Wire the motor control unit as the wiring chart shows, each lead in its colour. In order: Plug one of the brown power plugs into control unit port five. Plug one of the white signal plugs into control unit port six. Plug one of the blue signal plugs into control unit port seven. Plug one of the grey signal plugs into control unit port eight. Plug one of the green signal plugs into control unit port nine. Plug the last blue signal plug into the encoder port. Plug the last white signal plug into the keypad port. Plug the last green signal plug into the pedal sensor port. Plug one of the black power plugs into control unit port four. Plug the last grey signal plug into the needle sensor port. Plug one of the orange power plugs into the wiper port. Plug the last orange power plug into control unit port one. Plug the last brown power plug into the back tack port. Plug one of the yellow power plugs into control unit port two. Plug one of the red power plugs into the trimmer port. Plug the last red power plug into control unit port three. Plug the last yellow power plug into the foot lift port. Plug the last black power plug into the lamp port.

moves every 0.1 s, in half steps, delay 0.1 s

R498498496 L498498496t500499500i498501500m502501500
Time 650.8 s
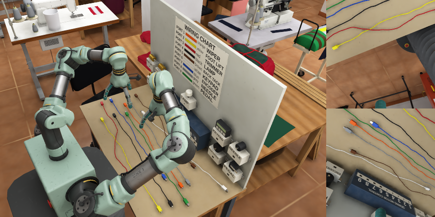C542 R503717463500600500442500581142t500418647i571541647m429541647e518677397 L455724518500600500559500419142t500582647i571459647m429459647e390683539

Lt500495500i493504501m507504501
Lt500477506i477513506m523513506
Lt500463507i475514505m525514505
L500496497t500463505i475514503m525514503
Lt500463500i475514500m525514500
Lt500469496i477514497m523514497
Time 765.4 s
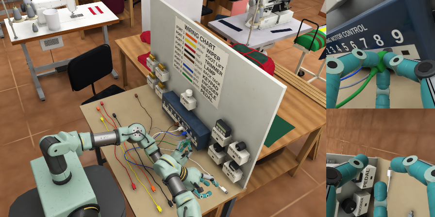C542 R556750407579562504438579497033t500474652i520511646m480512646e527706337 L541798503543498590590498457010t500512648i513497643m487496643e471754484

L517524511e497532486
L507510507e498516493
hold
hold
hold
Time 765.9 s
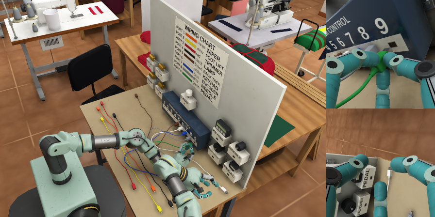C542 R556750407579562504438579497033t500474652i520511646m480512646e527706337 L544803505545498589589501455010t500512648i513497643m487496643e470762482

hold
hold
hold
L493500502
hold
hold
L496498502
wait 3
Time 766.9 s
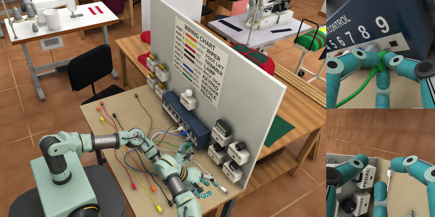C542 R556750407579562504438579497033t500474652i520511646m480512646e527706337 L544804505545498590590501455010t500512648i513497643m487496643e470762482

L503496503497502500500
L509494505496504499500e499500501
L510494507e497504503
L507496507e496510502
L504498504e496510499
L503496503
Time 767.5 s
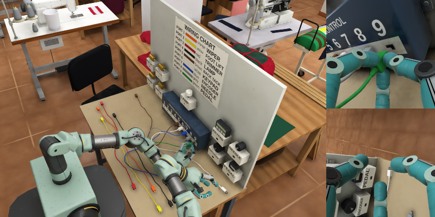C542 R556750407579562504438579497033t500474652i520511646m480512646e527706337 L546804506546500589589500454010t500512648i513497643m487496643e470762483

L503496503
L503496503
L504496504
L504496504
L505496507
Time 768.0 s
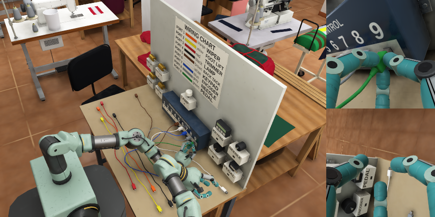C542 R556750407579562504438579497033t500474652i520511646m480512646e527706337 L548803507546500589589499454010t500512648i513497643m487496643e470763482

L506498508
hold
hold
hold
hold
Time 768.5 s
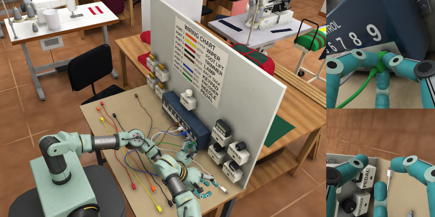C542 R556750407579562504439579497033t500474652i520511646m480512646e527706338 L549803507546500589589500454010t500512648i513496643m487496643e470763481

L502496507500502500500
L506496508500504500500
L509496514e497508503
L512494517e496510502
L512494519
L514494521
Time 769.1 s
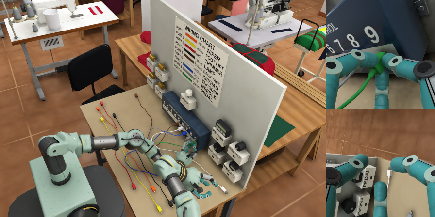C542 R555750407579562504439579497033t500474652i520511646m480512646e527706338 L550803508548500588588500452010t500511647i512495643m487495643e470764482

hold
hold
L506494517
hold
L502494513
L498496509
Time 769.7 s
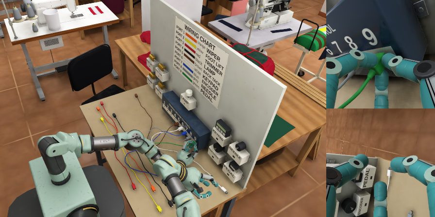C542 R555750407579562504439579497033t500474652i520511646m480512646e527706338 L551803508548500588588500452010t500511647i513494642m487494642e470764481

L495496506
L493496502
L493496502
hold
hold
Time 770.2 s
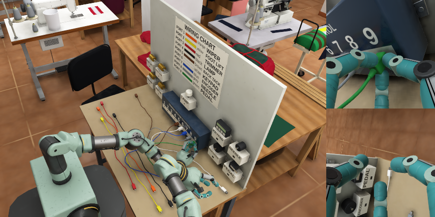C542 R556750407579562504438579497033t500474652i520511646m480512646e527706338 L550803508548500588588500452010t500511647i513495642m487495642e469764482

hold
Lt500504498i510494498m490494498
Lt500505497
Lt500506497m491494498
Lt500502499i512493500m490493500
Lt500499502i503497504m498497504
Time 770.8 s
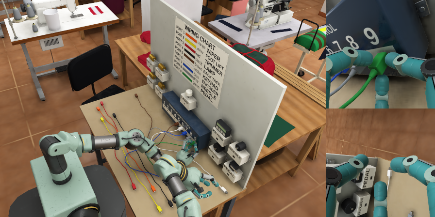C542 R556750407579562504438579497033t500474652i520511646m480512646e527706338 L550803508548500588588500452025t500516645i520491640m479490640e469764483

Lt500497502i498499504m503500504
Li494502504m506502504
Lt500498500i496501503m504502503
Lt500499500i498501502
hold
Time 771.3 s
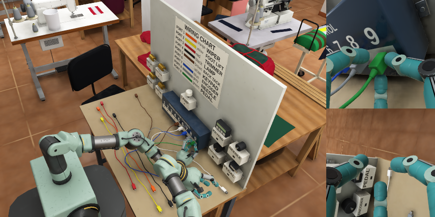C542 R556750407579562504438579497033t500474652i520511646m480512646e527706337 L550803508548500588588500452025t500514646i521488645m480489645e469764483

hold
Li499500500
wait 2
R487510502500502500500 L489496476
R477524501499506501500 L485488454499500499500
R463544499500510503500 L485460437493500499500
R453556498500512503500 L491424442486502498500
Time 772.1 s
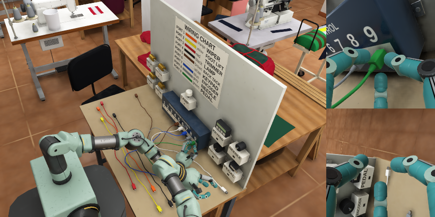C542 R554753407578562502438578498033t500474652i520511646m480512646e527706339 L549803504548500588588499452024t500514647i520488646m480489646e469765482

R448566498500514503500 L493390469476502497500
R446570499500516503500 L490372499469502496500e490404558
R445570501500518503500 L477366528466498493500e479400570
R445570498499518504500 L462370541464492489500e469406572
R445570498499518501500 L440388550465484484500e458438572
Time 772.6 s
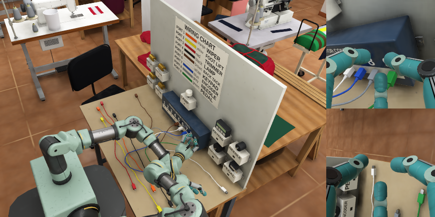C542 R543769406577564493437577506033t500474652i520511646m480512646e527703354 L546778502548517586588486454024t500514647i520488646m480489646e466747494

R445570495499520501500e497506592 L420406557469476480500e452460570
R443568497500522500500e493512599 L403430560472470477500e452474564
R443572497499522501500e488522598 L396450559476466475500e454450556
R445568498500522500500e484522600 L392464555479466473500e458408543
R443566497500522500500e481526603 L392474550483466471500e458372524
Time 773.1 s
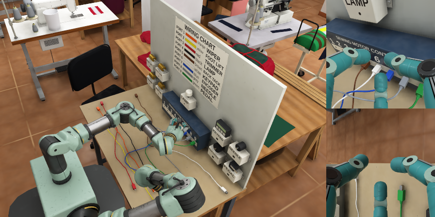C542 R533782405575564482438577514033t500474652i520511646m480512646e526703370 L530765512537528589590466473024t500514646i520488646m480489646e458740506

R443566497501524499500e479534603 L393490540489468465500e465370508
R443564497501526499500e476540597 L396502530491472462500e473394497
R450556498501522499500 L412512519494476465500
R459544497500518500500 L431514513497482470500
R474526498500510500500 L458510507
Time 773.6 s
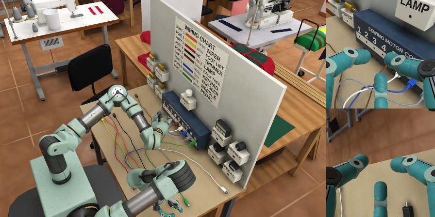C542 R522796404572563470442578524033t500474652i520511646m480512646e520709392 L509764520527527592582443493024t500514646i520488646m480489646e450715509

R486512498500506500500
hold
hold
hold
hold
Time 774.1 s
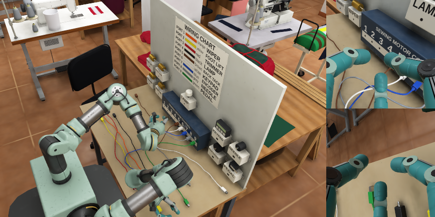C542 R519799404571563468443578526033t500474652i520511646m480512646e518711397 L505765520525526593579439496024t500514646i520488646m480489646e450712508

hold
R500498497 L498496496
L501496493
R501498496
R500498497
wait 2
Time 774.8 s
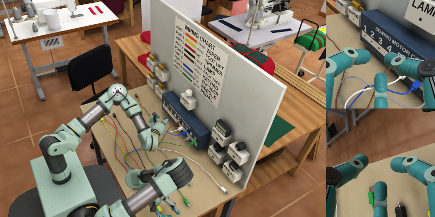C542 R520799404571563468443578526033t500474652i520511646m480512646e519711396 L506765520525526593579439496024t500514646i520488646m480489646e450712507

hold
B501505500
B503515500
B505528500
B507540500
B508550500
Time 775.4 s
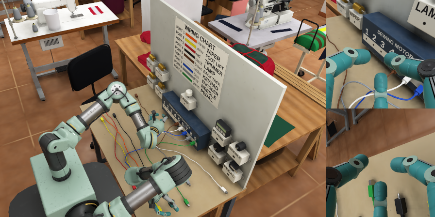C542 R516799412570563468442577527033t500474652i520511646m480512646e515711406 L503765528525525594579439496024t500514646i520488646m480489646e446712517

B510558500
B511564500
L498496496501500499500 B512566500
B511566500
B511564500
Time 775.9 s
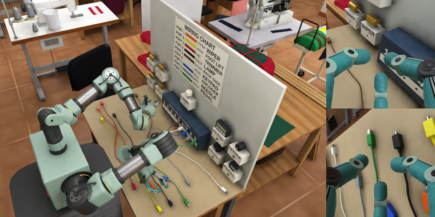C542 R506799441571563468443578526033t500474652i520511646m480512646e506711430 L492765556525526593579438496024t500514646i520488646m480489646e438712541

B510559500
B509552500
B507543500
B506532500
B504519500
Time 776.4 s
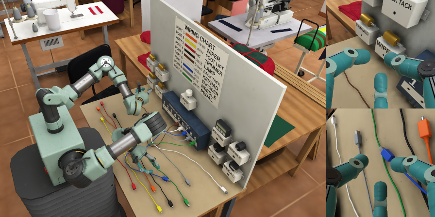C542 R496799467571563468443578526033t500474652i520511646m480512646e496711456 L482765583525526593578438496024t500514646i520488646m480489646e428712567

hold
hold
hold
hold
hold
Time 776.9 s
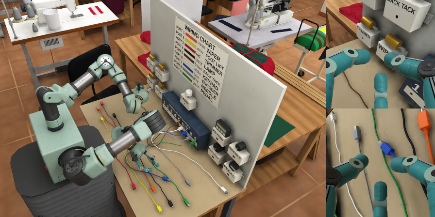C542 R495799468571563468443577527033t500474652i520511646m480512646e494711461 L482765584525525594579438496024t500514646i520488646m480489646e426712572

hold
hold
hold
hold
R511504491501500499500
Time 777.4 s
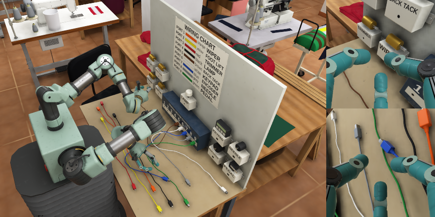C542 R495799469571563468443578526033t500474652i520511646m480512646e494711461 L481765585525525594579438496024t500514646i520488646m480489646e426712572

R521512489501502499500
R524532489501500499500
R518548492500498500500 L499498499
R508552494
R504544496
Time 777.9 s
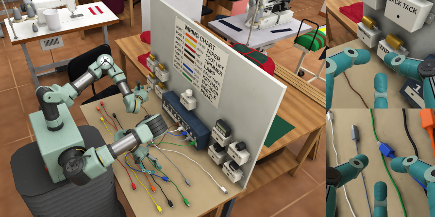C542 R499804467571563468443578526033t500474652i520511646m480512646e497716459 L481765585525525594579438496024t500514646i520488646m480489646e426712572

R500526497500500500500
hold
hold
hold
R511504491e516516477
R525512485e525526461
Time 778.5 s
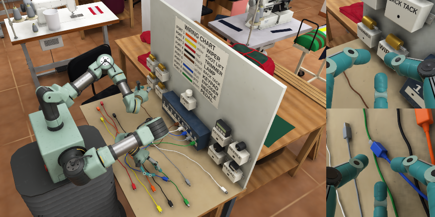C542 R499809467571563468443578526033t500474652i520511646m480512646e498721460 L481765585525525594579438496024t500514646i520488646m480489646e426712572

R537520477499500501500e537540439
R543524474e540552428
R540522477e535552429
R533518482e525538447
R524512486e516528463
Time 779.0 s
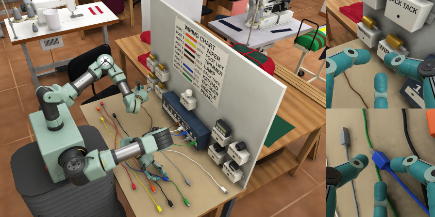C542 R506813463570563467442577526033t500474652i520511646m480512646e504729449 L481765585525525594579438496024t500514646i520488646m480489646e426712572

R517508491e510518474
hold
R503502497
hold
hold
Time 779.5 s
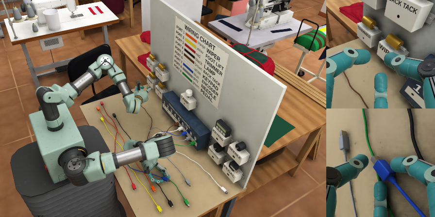C542 R510816462570563468442577526032t500474652i520511646m480511646e506732445 L481765585525525594579438496024t500514646i520488646m480489646e426712572

Ri497498500m504498500
hold
hold
hold
Ri499500500
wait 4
Rt500509496i484491494m517491493
Rt500512495i480488487m520488487
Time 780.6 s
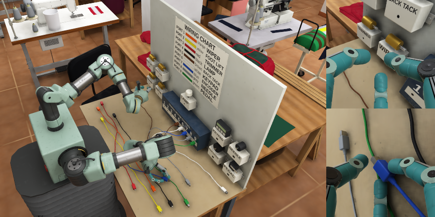C542 R510816462570563468442578526027t500473652i517510646m484509646e506732444 L481765585525525594579438496024t500514646i520488646m480489646e426712572

Rt500511495i480488487m520489487
Rt500506497i478492486m522492486
Rt500505497i479496489m522496488
Rt500508496m521497488
Rt500510495
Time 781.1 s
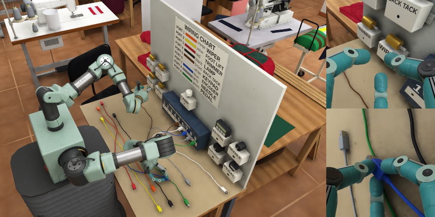C542 R510816462570563468442578526012t500484648i514501644m488501643e506732444 L481765585525525594579438496024t500514646i520488646m480489646e426712572

Rt500511495
Ri478496488
hold
hold
R489474503
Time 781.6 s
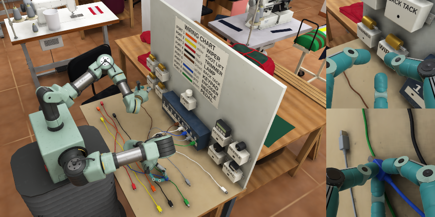C542 R510816462570563468442578526009t500489645i514503644m488503643e506732444 L481765585525525594579438496024t500514646i520488646m480489646e426712572

R483448506499498499500
R486414509487494499500
R497394506475488501500e480412506
R511388502463482501500e479414499
R520396499459480500500e483428492
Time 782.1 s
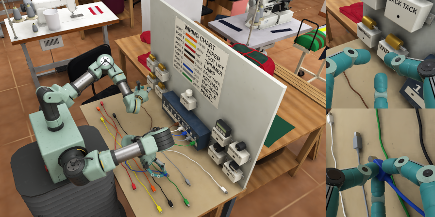C542 R509805463572561466442579520009t500489645i514503644m488503643e504721447 L481765585525525594579438496024t500514646i520488646m480489646e426712572

R534410499456478500500
R544422503455478499500
R556432508455478499500
R564440513456478497500
R573448516456478497500
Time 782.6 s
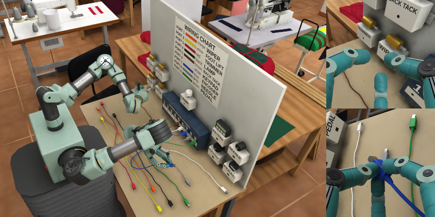C542 R516786463577550461441579485009t500489645i514503644m488503643e501709445 L481765585525525594579438496024t500514646i520488646m480489646e426712572

R579454518456478497500e516520474
R584460521456476497500
R587464523457476499500
R590468523457476499500
R592470525456476497500e524556468
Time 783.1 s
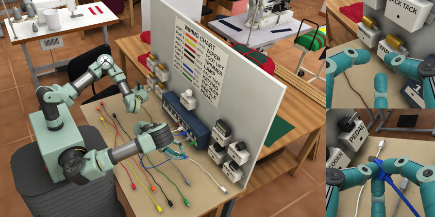C542 R533776468584537460447570452009t500489645i514503644m488503643e503711439 L481765585525525594579438496024t500514646i520488646m480489646e426712572

R589476525456476497500e524566468
R586482525456476497500e522568474
R579492524457476496500e518566481
R570500521456476495500
R559514522456476495500e514574485
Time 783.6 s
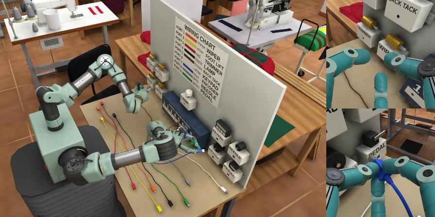C542 R553772473590524464457550425009t500489645i514503644m488503643e508722434 L481765585525525594579438496024t500514646i520488646m480489646e426712572

R546528521456476492500e511576491
R532550519457476490500e507576501
R515570516457476490500e502570515
R498594517459476489500e497574524
R486608515459476489500e495596517
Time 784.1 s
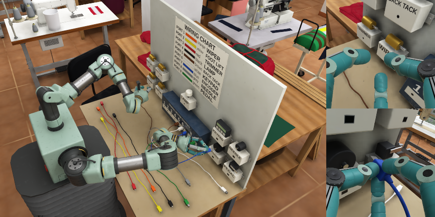C542 R563779478596509474473525407009t500489645i514503644m488503643e510736433 L481765585525525594579438496024t500514646i520488646m480489646e426712572

R489610515463480487500e491608513
R496602516468484490500e486608512
R511576518480490492500e485582513
R519552518e485558519
R516526512e491530513
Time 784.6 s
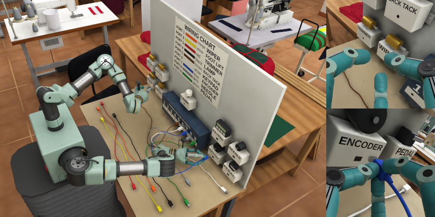C542 R563800481599497486486502401009t500489645i514503644m488503643e508756435 L482765585525525594579438496024t500514646i520488646m480489646e426712572

R507510507500498500500
hold
hold
hold
R504496498499498501500
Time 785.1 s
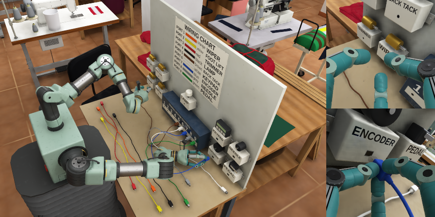C542 R565804483599496488488500401009t500489645i514503644m488503643e507760437 L481765585525525594579438496024t500514646i520488646m480489646e426712572

R510498498497498500500e499504501
R511496500e499506501
R509498502e497512500
R506498503
R503498503
